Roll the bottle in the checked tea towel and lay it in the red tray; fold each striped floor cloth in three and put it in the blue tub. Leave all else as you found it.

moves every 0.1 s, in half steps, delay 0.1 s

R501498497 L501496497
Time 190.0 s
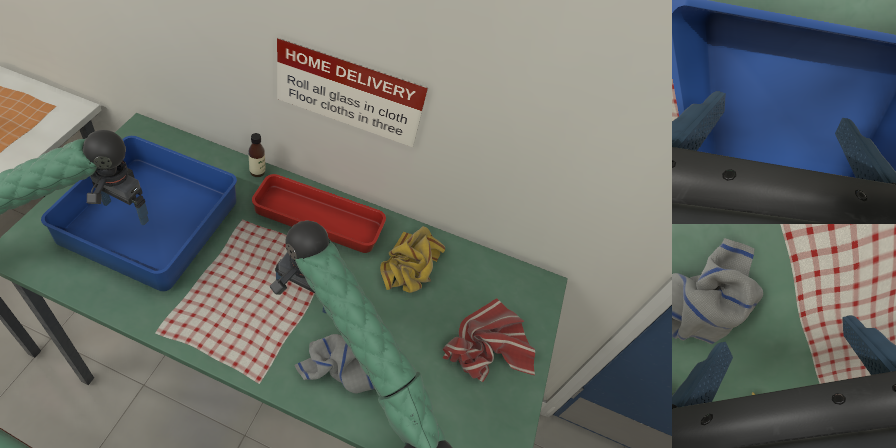C551 R505780419500600500412500547110e569778324 L389778475500600500412500547110e279777445

R501496497
R501494497 L501498497
R500490496e497498508 Le508500503
R500486496e496492506 Le503498503
R501482497e498490505 L500496496e506494504
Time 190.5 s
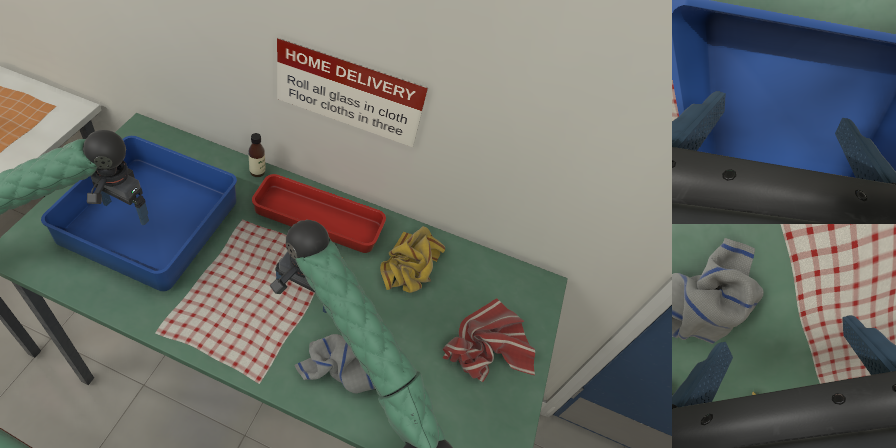C551 R505779419500600500412500547110e569777324 L389779475500600500412500547110e279776445

R501480497e498488505 Le503496503
R499476498e498484505 Le501490502
R500476496e498482505 Le503490501
R501468497e496476506 Le501484504
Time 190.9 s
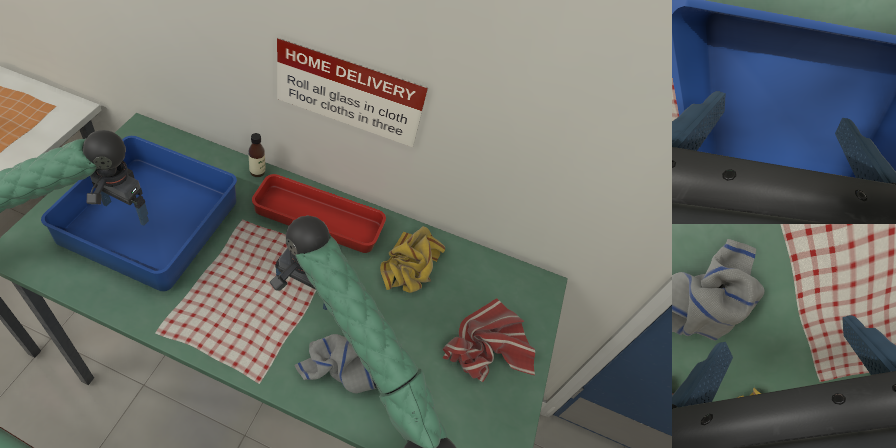C551 R505775419500600500412500547110e569773324 L389779474500600500412500547110e278774445

R501468497e497476508 L501498497e503486501
R499462498e497470508 Le501482502
R500462496e498470505 Le500484500
R500460496e498470505 Le500482500
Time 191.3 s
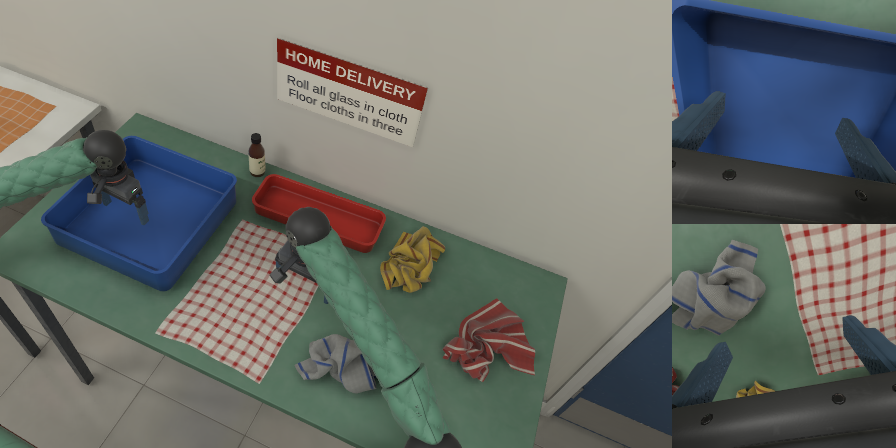C551 R505768419500600500412500547110e569766324 L389778475500600500412500547110e276770444

R501456497e497466508 Le503482501
R501456497e497464508 Le502480499
R501454497e498462505 Le501474497
R500454496e498462505 Le501474497
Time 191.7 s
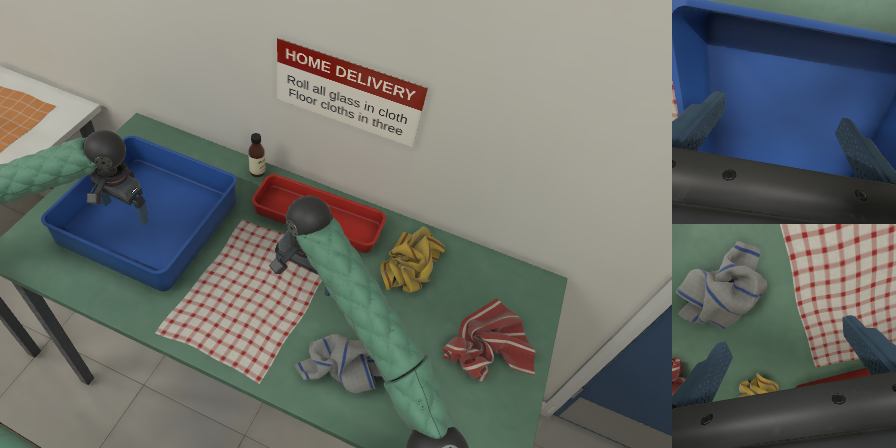C551 R505759419500600500412500547110e569758324 L389778475500600500412500547110e274765443

R501452497e497460508 Le502476499
R501450497e497458508 Le502476499
R501452497e497458508 Le502474499
R500452496e496458506 Le502474499
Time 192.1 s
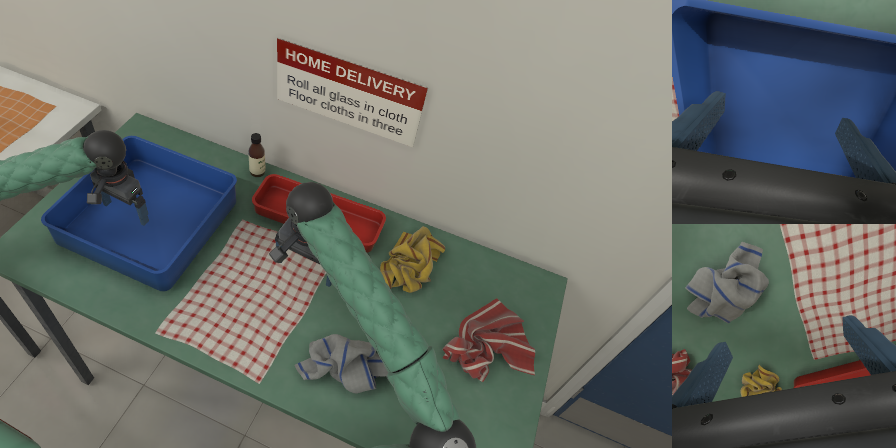C551 R505750419500600500412500547110e569748324 L389779475500600500412500547110e273758442

R500452496e497460508 Le504474499
R501450497e497458508 Le504474500
R501452497e497460508 Le504474500
R500454496e497460508 Le504474500
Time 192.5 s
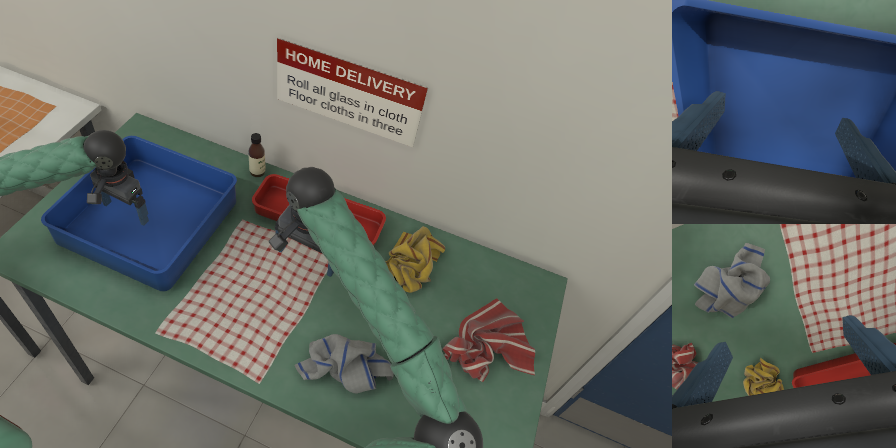C551 R505740419500600500412500547110e569738324 L389778475500600500412500547110e271752441

R500456496e497462508 Le505474502
R501458497e497468508 Le507482502
R501458497e497468508 Le507480502
R499462498e497466508 Le507478502
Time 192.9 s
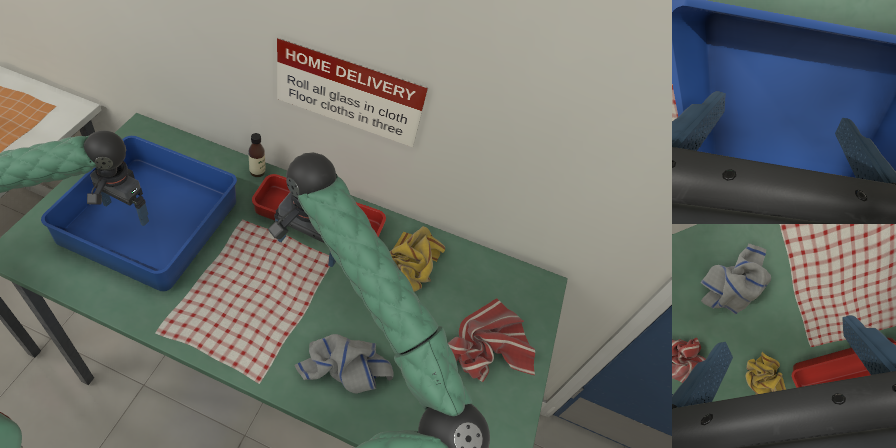C551 R505731419500600500412500547110e569729324 L389779475500600500412500547110e270746440

R500466496e497472508 Le508482503
R500468496e497476508 Le508484503
R501470497e497478508 L501494497e508488503
R501472497e497480508 Le510488505
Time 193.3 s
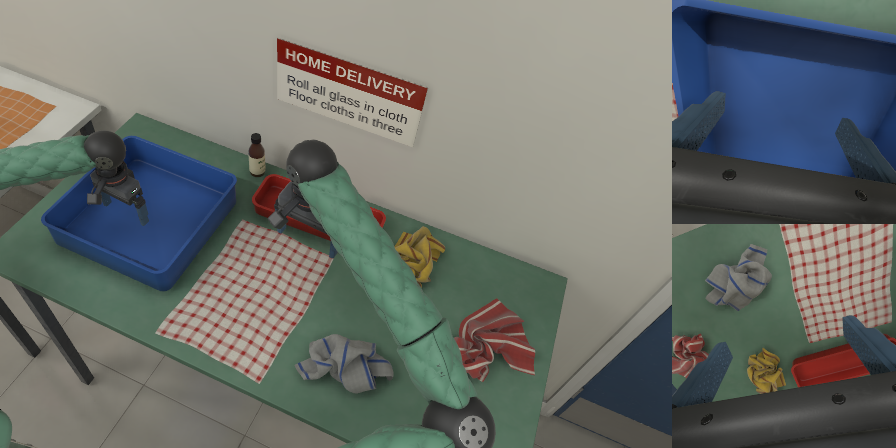C551 R505724419500600500412500547110e569722324 L389779475500600500412500547110e269740439

R500476496e497486508 Le510492505
R500478496e497488508 Le510492505
R501482497e497490508
R501488497e497496508
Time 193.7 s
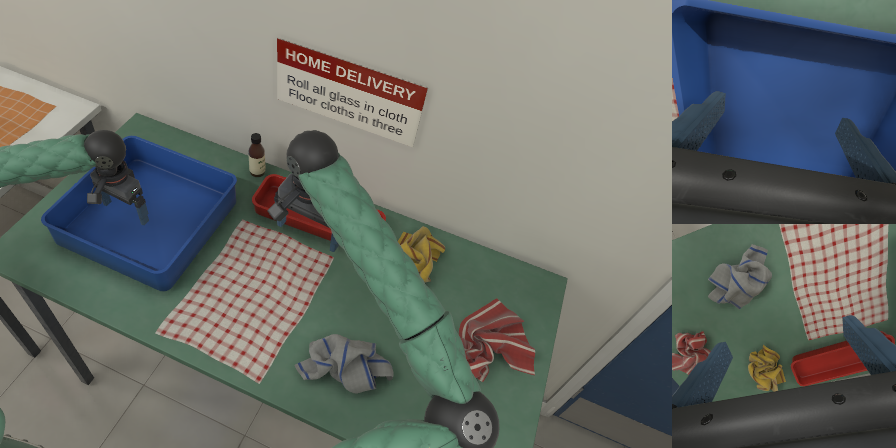C551 R504719419500600500412500547110e569717324 L389778475500600500412500547110e269737439

R501490497
hold
R500496496
hold
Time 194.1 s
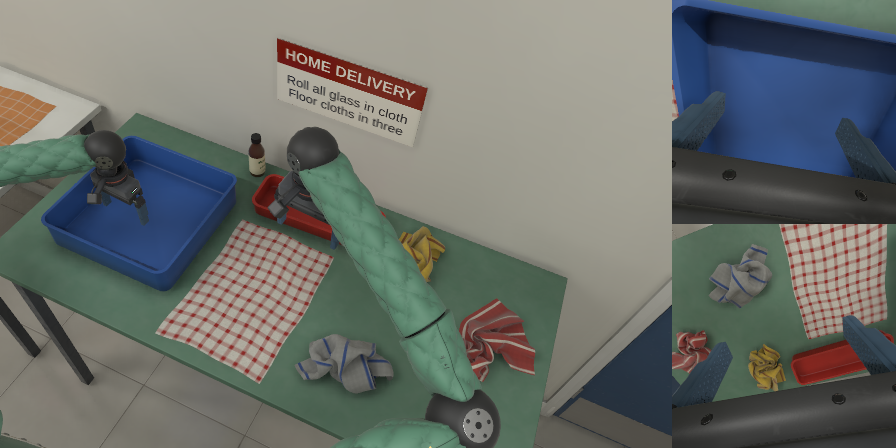C551 R504717419500600500412500547110e569716324 L389779475500600500412500547110e269736438

hold
L506492498501504502500
L512490497501508504500
L522486500501514508500
L532482505501520513497
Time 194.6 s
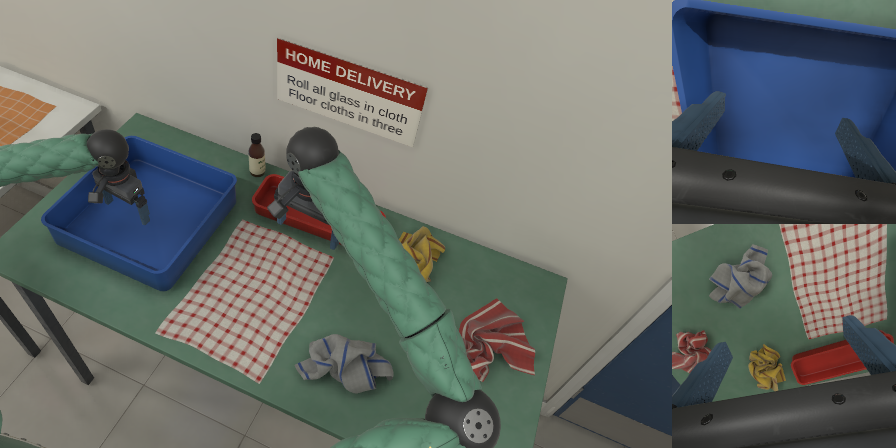C551 R504717419500600500412500547110e569715324 L391778475498600500414498550110e270736439

L542478507500526515500
L547478510500528517495
L547480510500530517500e577476538
L547480511500530517500e579456538
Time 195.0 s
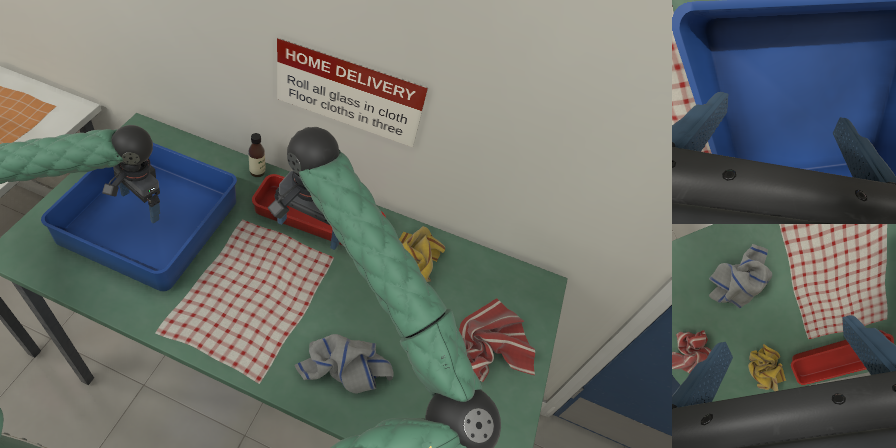C551 R505717419500600500412500547110e569715324 L400774477487599501426489566105e283735446

L544482515500530517500e578452534
L547484516500532517496e579448531
Re497504508 L546486518500530517500e580448529
L547486520503530518500
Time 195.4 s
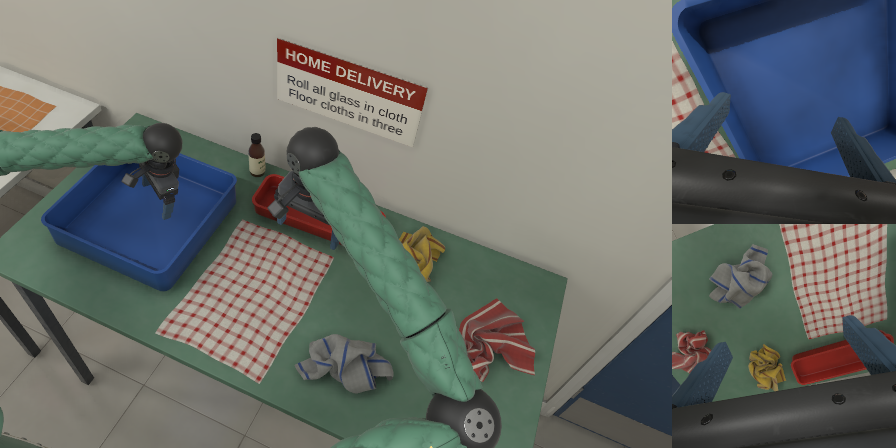C551 R505717419500600500412500547110e569715324 L409771481475597505445481581101e297725452

Re497508508 L545488521503530518500e583446521
L544490524500530517497e579434516
L544488525500532517500e582436513
L544492524500532517500e584450510
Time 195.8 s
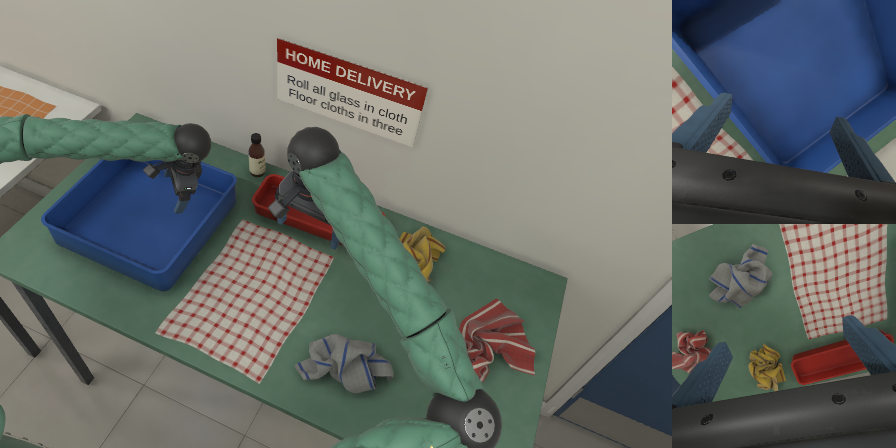C551 R505717419500600500412500547110e569715324 L419770486464593513468475591098e312712456

L541490527502530516500e582450506
L542494531500530517496e585452503
L540494531500530517500e582468502
L541494533500530515500
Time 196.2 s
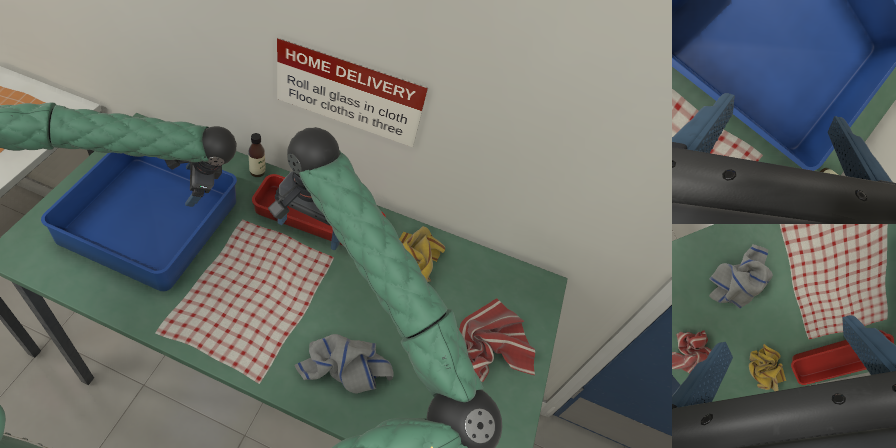C551 R505717418500600500412500547110e569715324 L429769493457587522492472596094e327699457

L541496538501532514500
L542500541502532516497
L544504545500530517500
L547506548500530517500e587508498
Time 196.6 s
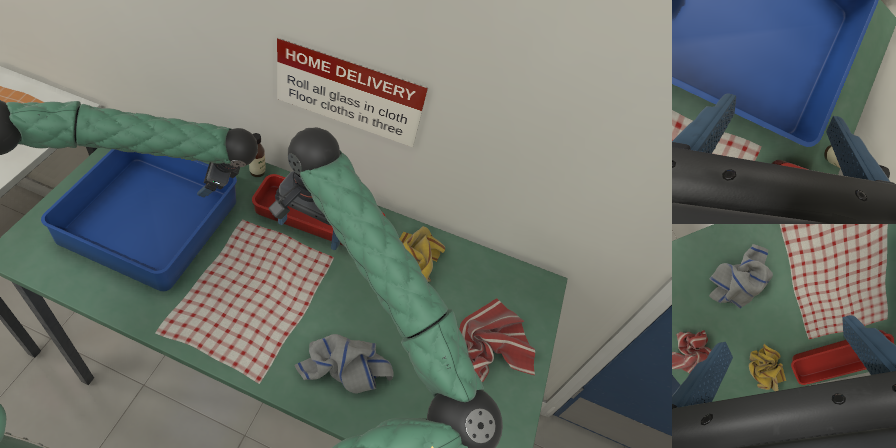C551 R505717418500600500412500547110e569715324 L438769502452582533518473595091e340696457

L548510550502532516500e587508496
L551512553502532516497e588514493
L549514554502532516500
L549516554502532516500
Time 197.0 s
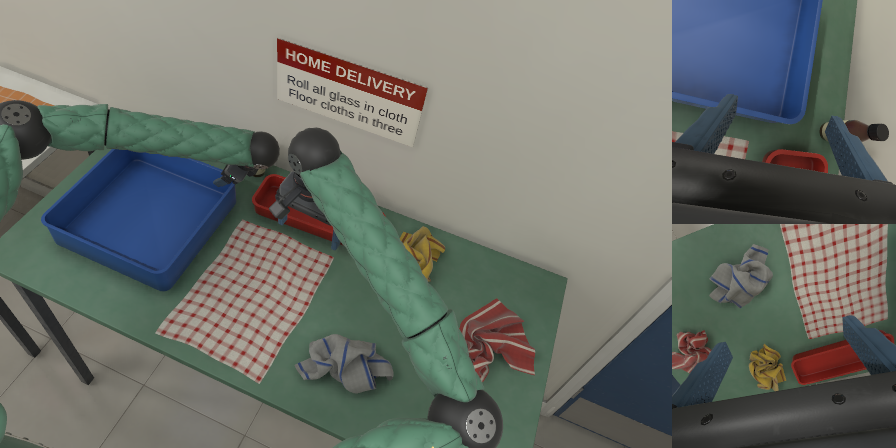C551 R505717418500600500412500547110e569715324 L449772513451575543542477588088e355696456

L545518555500530517500
L548522556500532517496
L545524555502532516500e576534485
L540524553502532516500e576534485
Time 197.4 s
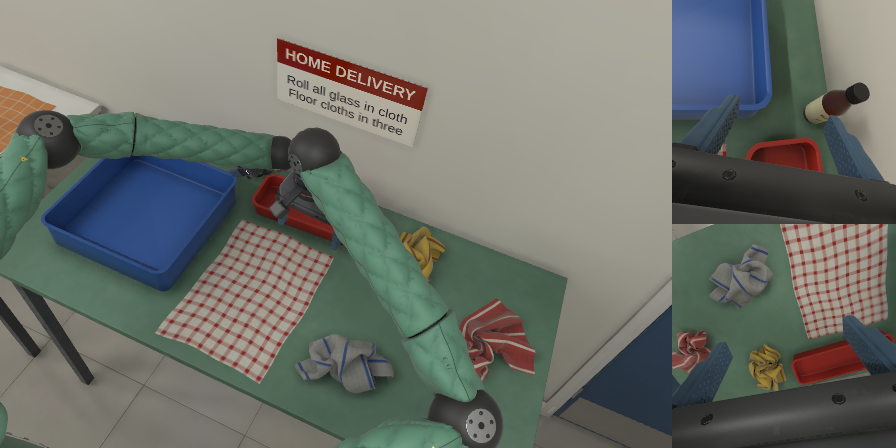C551 R505717418500600500412500547110e569715324 L460777525452569555564484575084e369700454

L537524550500530515500
L534526547500532515497
L529526542502532516500
L524526540502530516500
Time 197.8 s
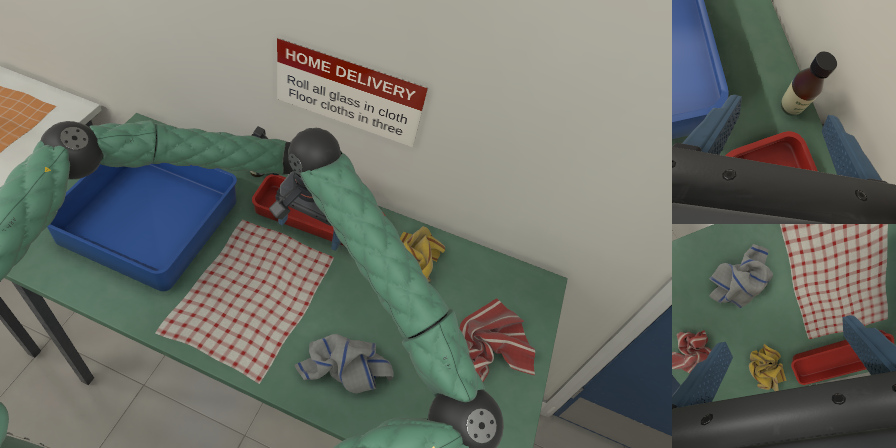C551 R505717418500600500412500547110e569715324 L469782536458563565581494559081e380704452

L518528536500524511500
L507532534500516506500
L492534533e533554491
L482536535e531552490
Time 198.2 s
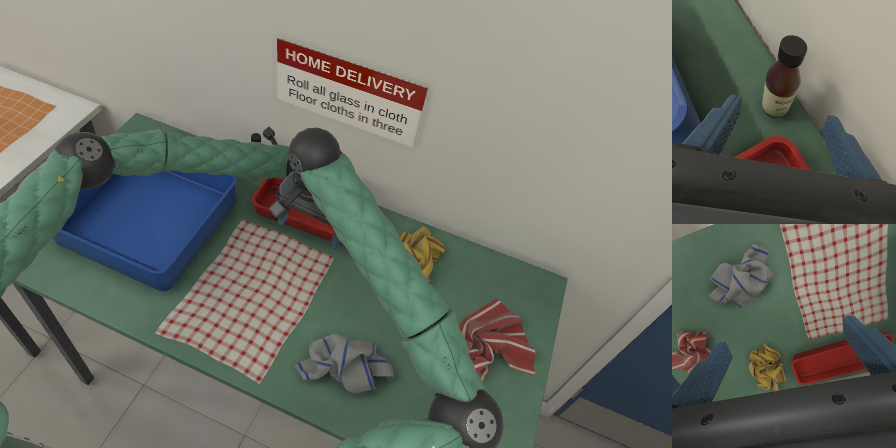C551 R505717418500600500412500547110e569715324 L472789544463560571589500546081e385709451

L474534532
L472532528
L477522518
L487512510
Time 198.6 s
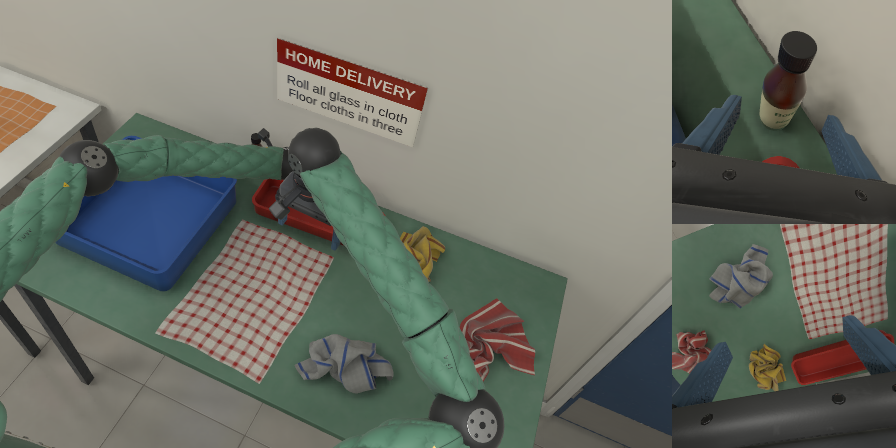C551 R505717418500600500412500547110e569715324 L468797551463560571589500546081e385715451

L493502503
hold
hold
hold
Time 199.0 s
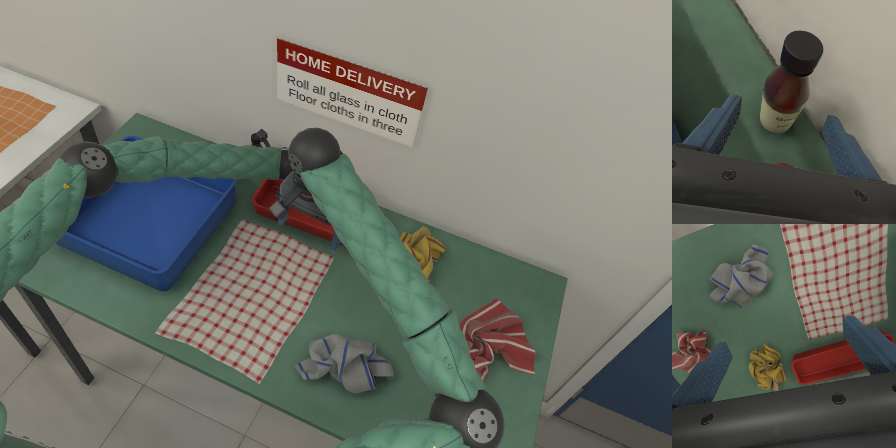C551 R505717418500600500412500547110e569715324 L467798552463560571589500546081e385717451

L494500502
L492504507500500500497
L488510513
L484516519
L482522524
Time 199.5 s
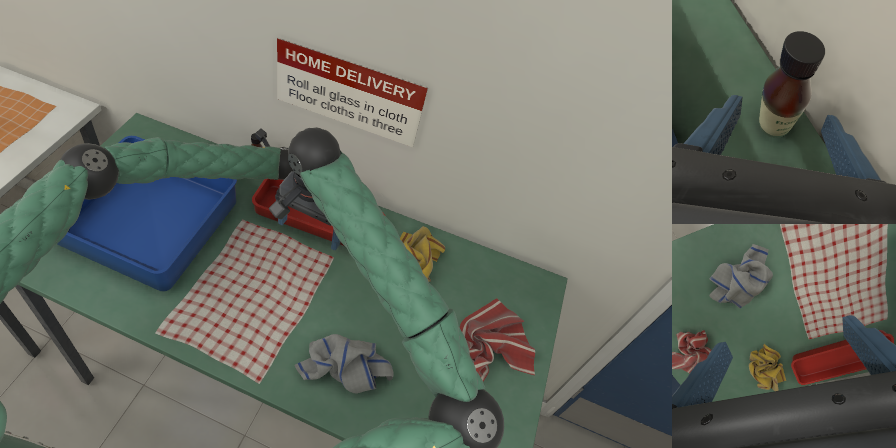C551 R505717418500600500412500547110e569715324 L466800554463560571589500546078e385718451

L481524529
L481522527
L483520522500502500500
L485512517500502500497
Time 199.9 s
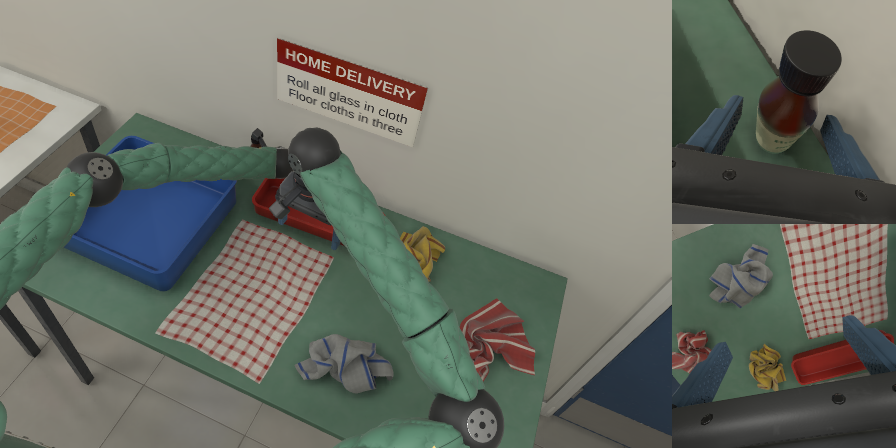C551 R505717418500600500412500547110e569714324 L463805560463560571589500546078e386724450

L490504508500500500500
L493500503
hold
hold
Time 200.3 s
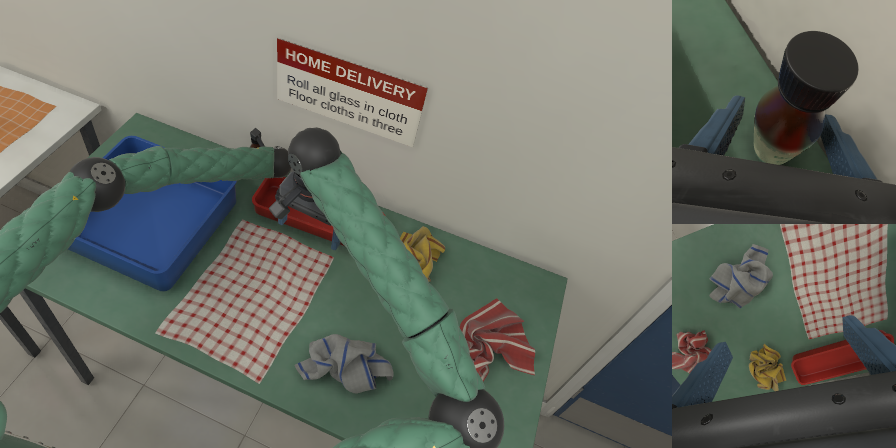C551 R505717418500600500412500547110e569714324 L461808563463560571589500546075e387727450

L497496497500500500495
hold
L497496497500500500495
hold
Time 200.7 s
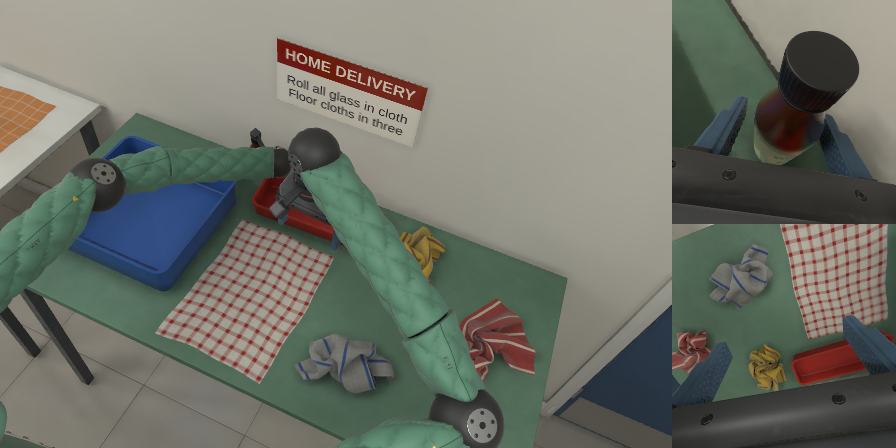C551 R505717418500600500412500547110e569715324 L461808563463560571589501546070e387727450

L497496497500500500495
hold
L497496497500500500495
hold
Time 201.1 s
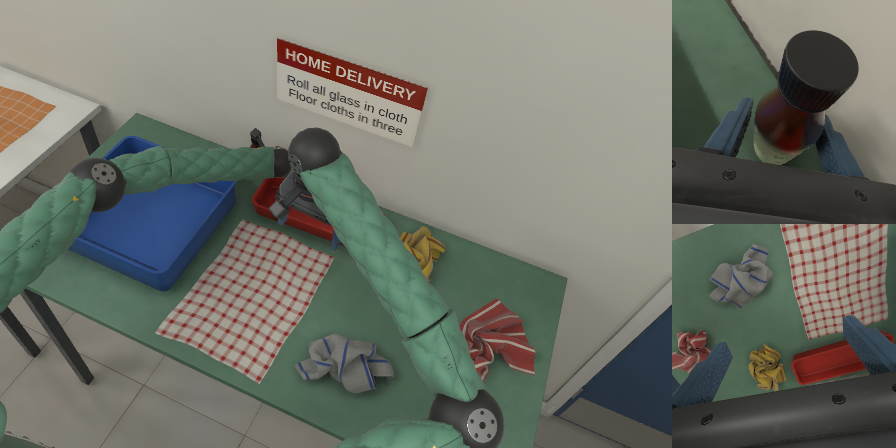C551 R505717418500600500412500547110e569715324 L461808563463560571589501546060e387727450

L495498498499500498495
hold
L495496498500500500495
hold
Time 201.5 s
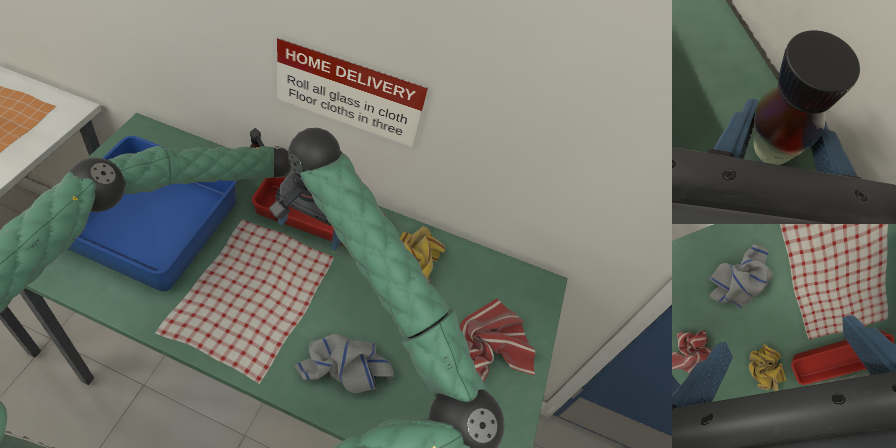C551 R505717418500600500412500547110e569714324 L461808563463560571589500546050e387727450

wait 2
L497496497500500500495
hold
L494494496
L494492496
hold
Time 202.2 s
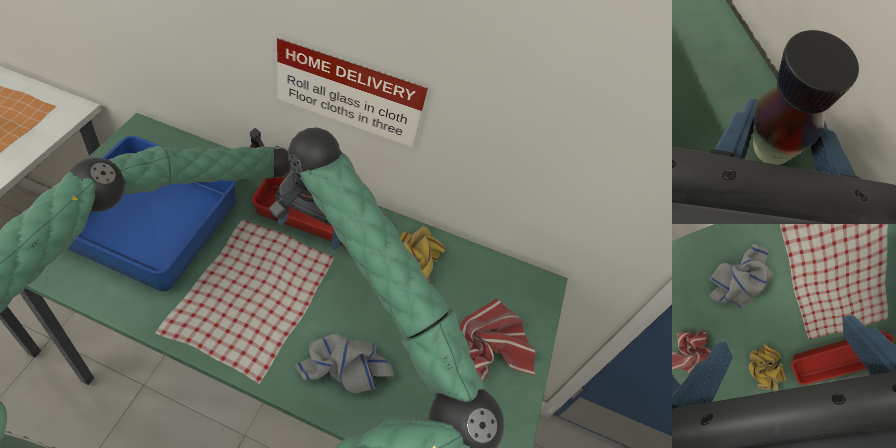C551 R505717418500600500412500547110e569714324 L461808563463560571589500546049e387727450

hold
hold
L496488495
L496480495
L497466497
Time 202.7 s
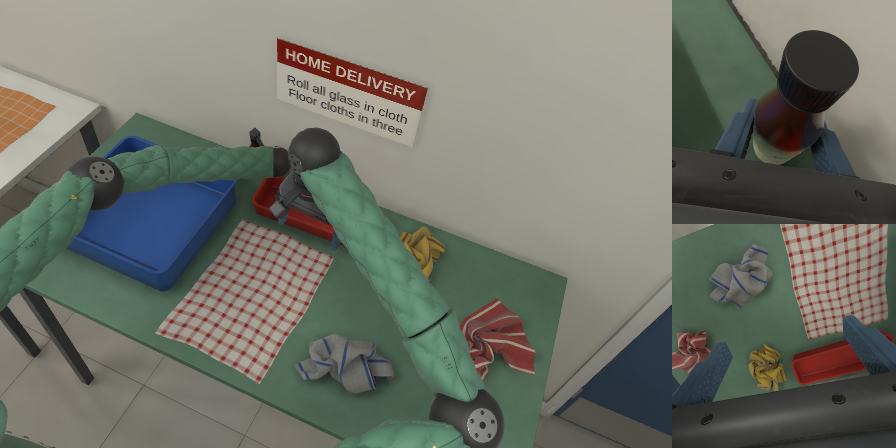C551 R505717418500600500412500547110e569714324 L461807563463560571589501546049e386726450

L500454496
Re496508512 L502442493e522490491
Re497508510 L502438488e520484492
L503430480499498496500e512480497
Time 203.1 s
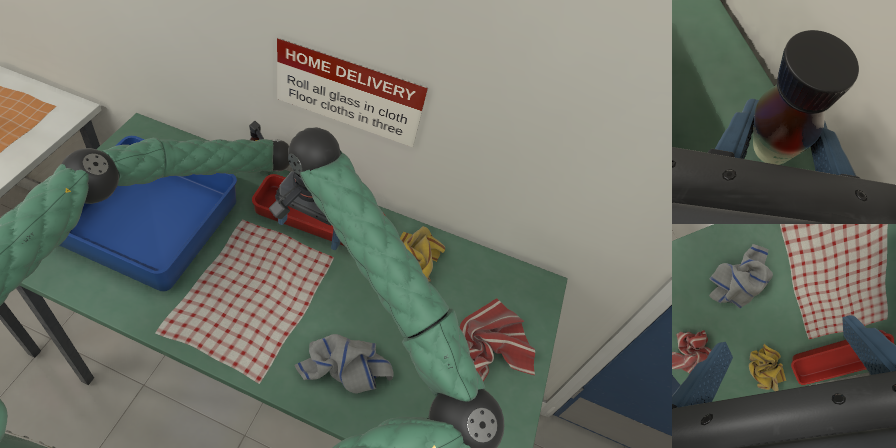C551 R505717418500600500412500547110e569715324 L461799562463560571589500546049e384720451

Re494506511 L506428467495496493500e506478498
L513424452493496492500e503470497
L519428439491496493500
L518438431493496492500
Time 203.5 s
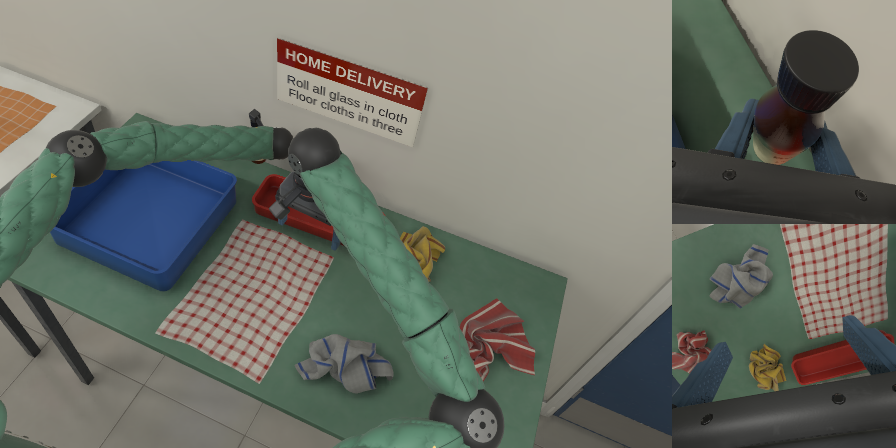C551 R505717418500600500412500547110e569715324 L463785556465564569588498547049e379709453

L516454427492496490500
L515476423486494486500
L512492422479490480500
L510506416478488476500e489512504
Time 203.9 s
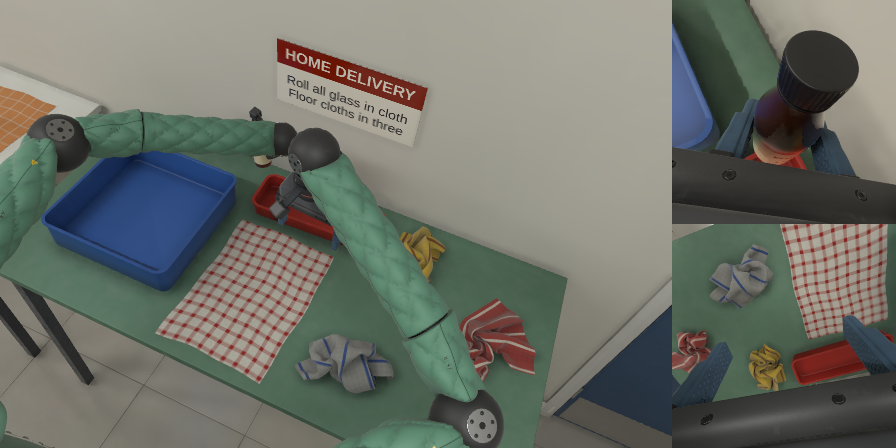C551 R505717418500600500412500547110e569715324 L468775540468571563586495550049e373701454

L508508411476488477500
L507506403475490475500
L505506397475488473500
L504508395475488473500e467528509
